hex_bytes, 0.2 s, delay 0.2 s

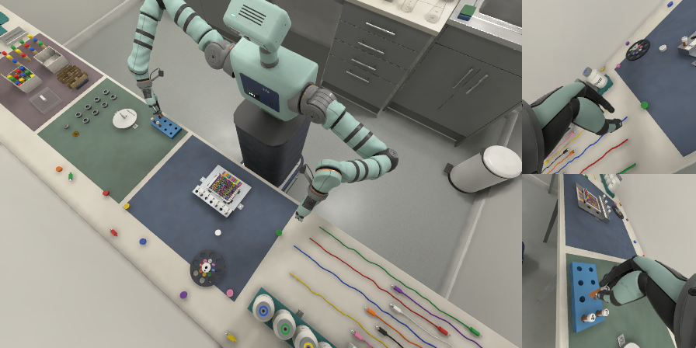R -511 906 711, 0 100 0, 16 0 -99, 6, tips 12 30 105, 20 47 105, 5 50 105. L 124 821 190, 0 100 0, 52 0 85, 7, tips 13 -25 104, 13 -53 106, 6 -37 62. Base. Camera 1012, -2 92 38, 100 2 0

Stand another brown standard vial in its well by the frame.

81382E7AC80480381DFFF800800800800800800800800800800800800800800800E86800800800800800800800800800800800800
